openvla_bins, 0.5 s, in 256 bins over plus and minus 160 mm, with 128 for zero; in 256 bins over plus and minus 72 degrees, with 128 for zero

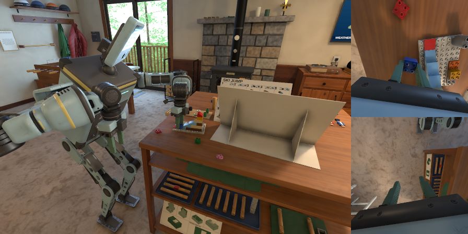R -225 110 681, 1 90 44, 24 -42 87, 50. L 24 45 1014, 0 90 43, 58 -35 74, 30. Base. Camera 540, 0 -90 -43

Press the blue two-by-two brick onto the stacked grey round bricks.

128 128 128 128 128 128 117 128 69 188 129 107 117 1 128 128 128
